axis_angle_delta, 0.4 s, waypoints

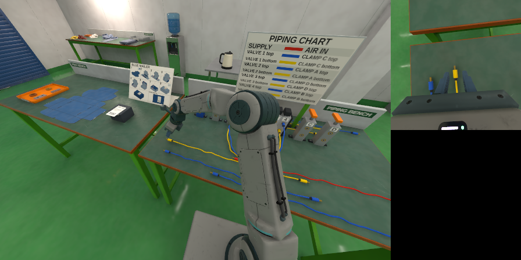R 488 467 70, 4 42 -91, 99 -11 -1, 32. Base. Camera 3 173 607, 70 20 -69, 27 -96 0

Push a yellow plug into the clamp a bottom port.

position: -0.1 -0.2 -1.0; rotation: 0.28 0.09 -0.95 0.2
base: 0.0 0.0 0.0
